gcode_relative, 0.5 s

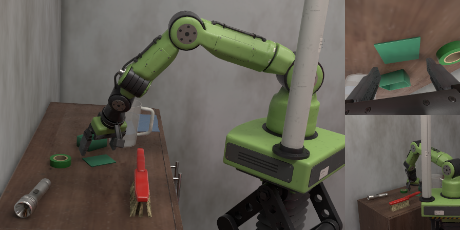R 504 262 43, 52 -12 -85, 23 97 0, 94. Camera -518 1204 602, 59 -75 -30, -76 -64 9

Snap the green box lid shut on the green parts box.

G91 G1 X73.4 Y-5.9 Z24.8 A-0.3 B0.1 C10.6 S93.7
